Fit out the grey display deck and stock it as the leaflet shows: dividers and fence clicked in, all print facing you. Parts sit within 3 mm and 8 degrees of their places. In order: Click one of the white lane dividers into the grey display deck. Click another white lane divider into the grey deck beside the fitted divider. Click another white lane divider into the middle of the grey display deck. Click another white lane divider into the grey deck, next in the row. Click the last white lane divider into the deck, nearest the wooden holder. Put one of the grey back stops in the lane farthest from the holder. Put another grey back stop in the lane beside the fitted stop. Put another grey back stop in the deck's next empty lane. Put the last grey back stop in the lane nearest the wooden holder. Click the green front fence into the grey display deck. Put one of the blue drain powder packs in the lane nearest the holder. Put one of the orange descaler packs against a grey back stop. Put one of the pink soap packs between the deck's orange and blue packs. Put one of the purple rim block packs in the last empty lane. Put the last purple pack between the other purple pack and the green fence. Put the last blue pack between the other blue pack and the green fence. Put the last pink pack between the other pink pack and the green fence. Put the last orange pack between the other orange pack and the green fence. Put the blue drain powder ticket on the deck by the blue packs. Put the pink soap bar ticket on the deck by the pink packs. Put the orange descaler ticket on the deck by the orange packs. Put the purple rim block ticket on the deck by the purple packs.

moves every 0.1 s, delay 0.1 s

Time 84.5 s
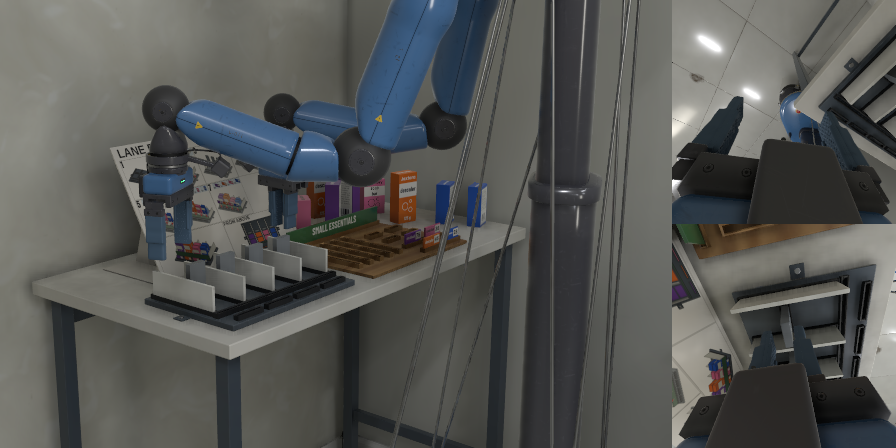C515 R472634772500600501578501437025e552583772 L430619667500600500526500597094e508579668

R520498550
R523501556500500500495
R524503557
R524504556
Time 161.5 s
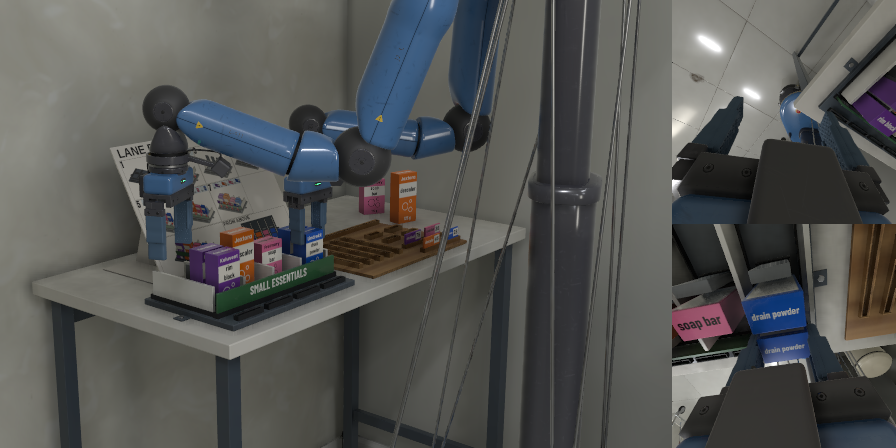C515 R484639757500600500563500578052e563584772 L430619667500600500526500597094e508579668

R500501500500500500500
hold
R500498499
R500487500
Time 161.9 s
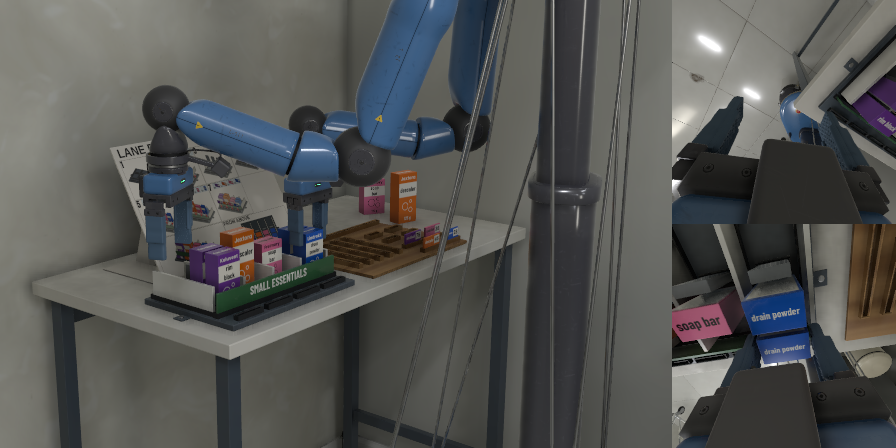C515 R484639757500600500563500578060e563584772 L430619667500600500526500597094e508579668

R500476501
R502476506500501500500
R504480513501502500500
R507485527502503500500
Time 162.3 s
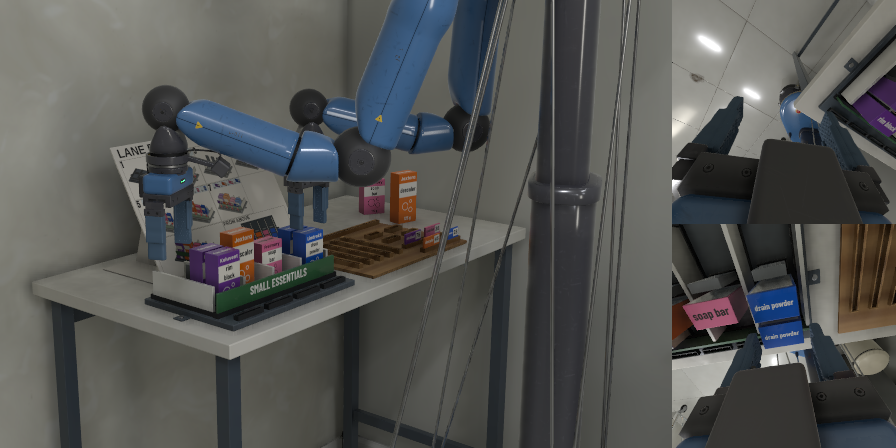C515 R485630759500600500563500577060e563584772 L430619667500600500526500597094e508579668

R510490542502504500500
R513494553502505501500
R514496558503506501515
R515497560503506501500
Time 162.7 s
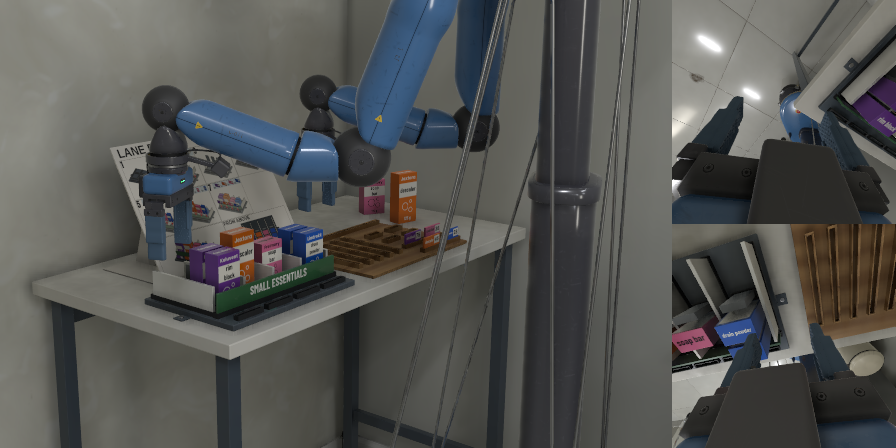C515 R489626779498600503568499573060e568584772 L430619667500600500526500597094e508579668

R515499560503506501500
R515499560504507501500
R515500560504507501500
R515500560503506501500
